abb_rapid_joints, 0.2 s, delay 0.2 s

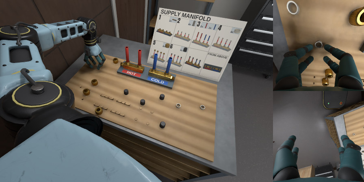R joints 149 54 -128 91 -58 103 120, 447 -319 360, 0 0 -100, 0 100 0, 112, tips 19 -66 131, 19 66 131, -19 66 131, -19 -66 131. L joints 69 86 -86 68 -84 79 -83, 366 623 39, -8 -4 -100, 45 -89 0, 27, tips 18 22 131, 19 -22 131, -19 -22 131, -19 21 131. Torso joints 728. Base. Head 44 53. Camera 106 53 560, 44 42 -80, 69 -72 0
T_ROB_R: MoveAbsJ [149.1,53.8,-128.2,91.3,-58.5,102.5,119.6], vmax, fine, tool0;
T_ROB_R: g_MoveTo 111.7;
T_ROB_R: Set_thumb [18.6,-65.9,131.1];
T_ROB_R: Set_index [18.6,65.8,131.2];
T_ROB_R: Set_middle [-18.6,65.8,131.2];
T_ROB_R: Set_ring [-18.6,-65.8,131.2];
T_ROB_L: MoveAbsJ [69.1,86.1,-85.9,67.6,-84.2,78.9,-82.9], vmax, fine, tool0;
T_ROB_L: g_MoveTo 27.0;
T_ROB_L: Set_thumb [18.5,21.6,130.5];
T_ROB_L: Set_index [18.6,-21.5,131.1];
T_ROB_L: Set_middle [-18.6,-21.5,130.6];
T_ROB_L: Set_ring [-18.6,21.4,130.7];
Set_torso [727.7];
Set_base [0.0,0.0,0.0];
Set_head [43.7,52.8];

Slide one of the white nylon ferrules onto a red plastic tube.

T_ROB_R: MoveAbsJ [149.1,53.8,-128.1,91.2,-58.4,102.5,119.6], vmax, fine, tool0;
T_ROB_R: Set_thumb [18.6,-65.8,131.2];
T_ROB_R: Set_index [18.6,65.7,131.2];
T_ROB_R: Set_middle [-18.6,65.7,131.2];
T_ROB_R: Set_ring [-18.6,-65.7,131.2];
T_ROB_L: MoveAbsJ [67.7,85.2,-86.5,66.4,-83.5,76.9,-83.3], vmax, fine, tool0;
T_ROB_L: g_MoveTo 27.4;
T_ROB_L: Set_thumb [18.5,22.3,130.6];
T_ROB_L: Set_index [18.6,-22.5,131.1];
T_ROB_L: Set_middle [-18.6,-21.6,130.5];
T_ROB_L: Set_ring [-18.6,22.3,130.7];
Set_base [-0.1,0.0,0.0];
